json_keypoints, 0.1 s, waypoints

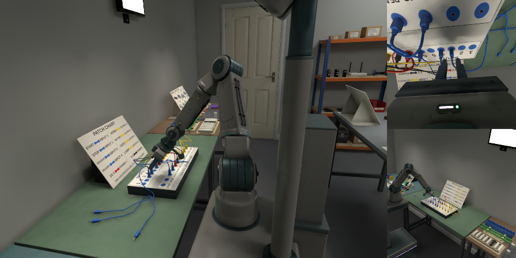R 490 -230 112, 59 3 -81, -5 100 0, 21. Base. Camera -12 678 639, 28 -90 -32, -96 -28 -5
{"arm": {"points": [419.2, -233.5, 208.7, 491.2, -250.3, 112.0, 489.0, -209.5, 111.9]}, "base": [0.0, 0.0, 0.000]}

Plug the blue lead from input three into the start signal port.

{"arm": {"points": [419.7, -228.8, 232.6, 492.6, -248.5, 136.5, 490.0, -201.7, 136.3]}}
